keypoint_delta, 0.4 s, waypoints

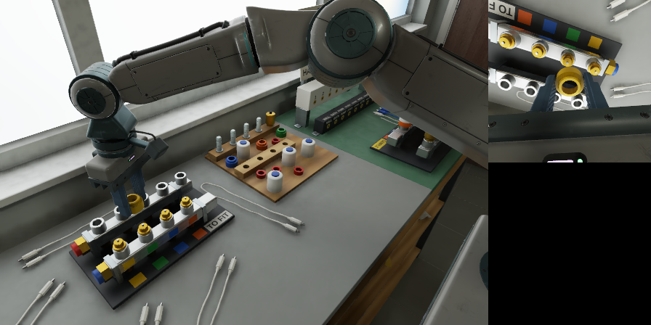R -214 406 443, 0 100 0, -33 0 -95, 37. Base. Camera 571, 0 58 82, 100 0 0

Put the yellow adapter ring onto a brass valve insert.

R468528464490500494510500506 B500500500
